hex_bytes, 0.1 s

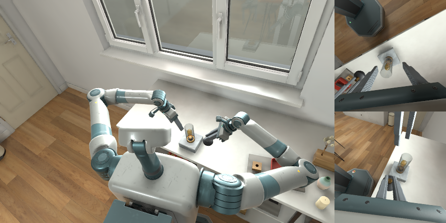R 61 1054 734, -62 76 21, 32 0 95, 16. L -116 1025 833, 24 97 4, -60 11 79, 90. Camera 1260, -12 73 68, 99 17 0

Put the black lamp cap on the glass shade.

8D084680E800800800ED18C889778689E7596F242E
